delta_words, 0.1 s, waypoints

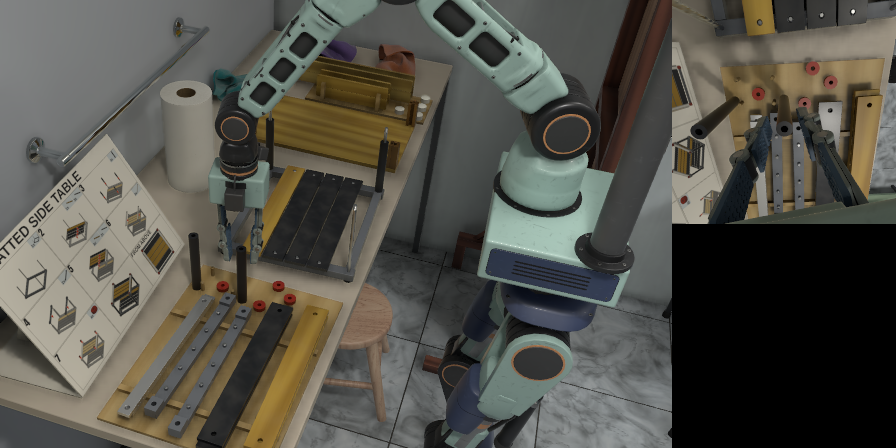R -115 911 1035, 0 100 0, 100 0 -9, 36. Camera 1049, 4 63 78, 100 -7 0

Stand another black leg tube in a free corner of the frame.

R down 3 tipleft 1
